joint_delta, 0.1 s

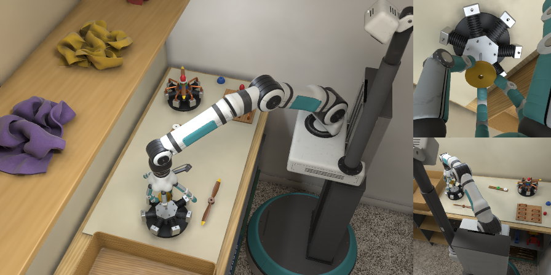R joints -42 52 58 0 70 -35, 577 470 177, 0 0 -100, 23 97 0, 43, tips 0 -30 146, 106 -34 135, 16 23 146, -18 25 146, -109 -35 132. Torso joints 729. Base. Camera 178 1287 1487, 19 -65 -74, -96 -28 0

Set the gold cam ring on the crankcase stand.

R498501507493490505486t500507497i500500500m496495498r504495498l500500500 B500500500
